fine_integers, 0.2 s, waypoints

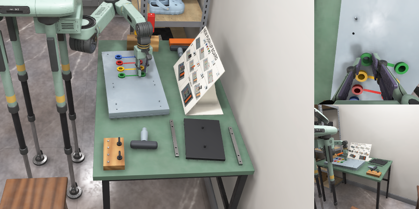R 522 -7 70, 0 0 -100, -94 -34 0, 29. Base. Camera 376 -1622 1197, 11 76 -64, 99 -10 6
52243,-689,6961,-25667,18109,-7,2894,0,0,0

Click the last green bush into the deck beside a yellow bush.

52243,-688,6278,-25679,18113,-1,2041,-4,1,0
